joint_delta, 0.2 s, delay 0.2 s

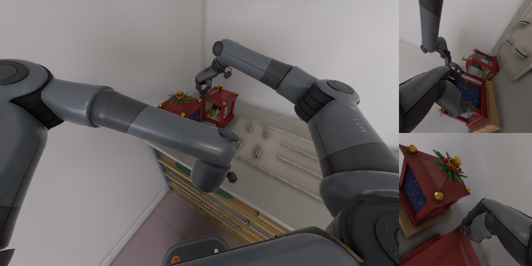R joints 80 51 -63 69 106 -63 -42, 718 -144 178, 16 -4 -99, 34 94 2, 0, tips 16 43 122, 24 51 125, 6 45 121, -13 41 59. L joints 103 30 -86 123 -150 97 -98, 450 -85 148, 62 21 -76, -74 48 -47, 17, tips 17 -23 124, 25 -69 125, 6 -44 75, -13 -40 67. Torso joints 545. Base. Camera 120 -14 521, 68 -13 -72, -18 -98 0

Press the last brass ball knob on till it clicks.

R497499508499496495500500t502506499i500495498m500502502r500501502 L502501503500503500498499t500500499i500500500m500500500r500501500 T498 B500500501
